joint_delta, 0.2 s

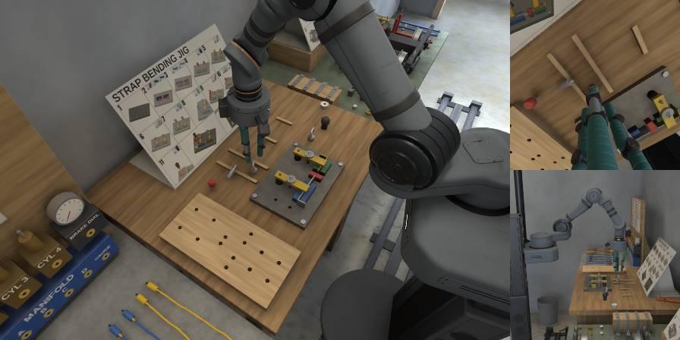R joints -27 48 40 107 -11 39 -27, 539 -62 84, -2 0 -100, -6 -100 0, 30. Torso joints 863. Base. Camera 298 487 741, 25 -58 -77, -93 -37 -2

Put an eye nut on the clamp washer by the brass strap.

R496505503505506487502500 B500500500
